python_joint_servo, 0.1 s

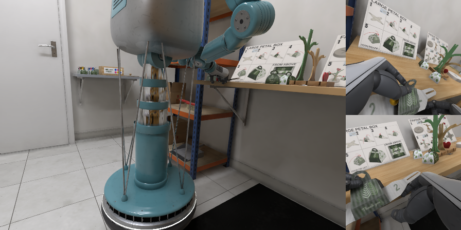R joints 19 32 -84 108 133 73 -20, 359 -59 776, 54 59 -60, 74 -67 0, 24, tips 16 20 124, 15 74 126, 6 44 74. L joints 17 36 -51 102 57 -11 47, 405 17 843, -6 -91 -41, -100 6 0, 0, tips 17 -40 124, 16 -54 125, 7 -44 65. Torso joints 329. Base. Camera -379 -714 785, 56 80 -21, 83 -56 5
right.servo_j([0.330, 0.555, -1.460, 1.891, 2.320, 1.266, -0.356])
right.gripper.move(0.024)
right.move_thumb(0.016, 0.020, 0.124)
right.move_index(0.015, 0.074, 0.126)
right.move_middle(0.006, 0.044, 0.074)
left.servo_j([0.292, 0.632, -0.898, 1.787, 0.998, -0.191, 0.826])
left.gripper.move(0.000)
left.move_thumb(0.017, -0.040, 0.124)
left.move_index(0.016, -0.054, 0.125)
left.move_middle(0.007, -0.044, 0.065)
torso.move(0.329)
base.move(0.000, 0.000, 0.000)

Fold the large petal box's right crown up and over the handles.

right.servo_j([0.412, 0.676, -1.482, 1.979, 2.403, 1.098, -0.436])
right.move_index(0.016, 0.074, 0.125)
left.servo_j([0.295, 0.633, -0.901, 1.784, 1.001, -0.189, 0.826])
left.move_thumb(0.017, -0.045, 0.123)
left.move_index(0.017, -0.051, 0.124)
